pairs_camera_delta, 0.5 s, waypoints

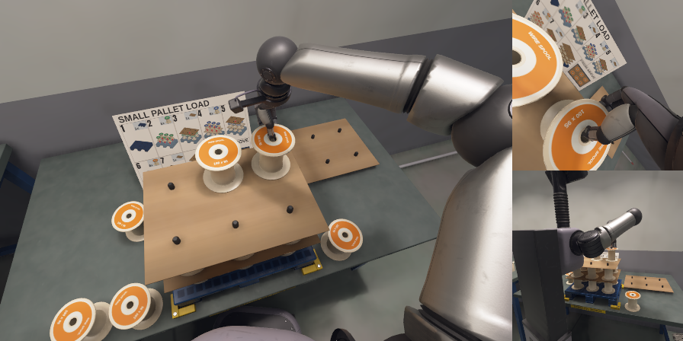R 29 -85 553, 18 79 59, -26 -54 80, 18, tips 13 14 105, 18 46 104, 3 44 105, -10 41 102. Base. Camera 756, 0 -57 -82

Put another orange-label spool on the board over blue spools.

position x=+0 y=-4 z=+1 rotation rx=-0.1 ry=+0.0 rz=+0.0 grip=+5 thumb thumb_x=+0 thumb_y=-3 thumb_z=+0 index index_x=+0 index_y=+3 index_z=+1 middle middle_x=+0 middle_y=+3 middle_z=+0 ring ring_x=+0 ring_y=+4 ring_z=+1 | base forward=+0 left=+0 turn_left=+0.0
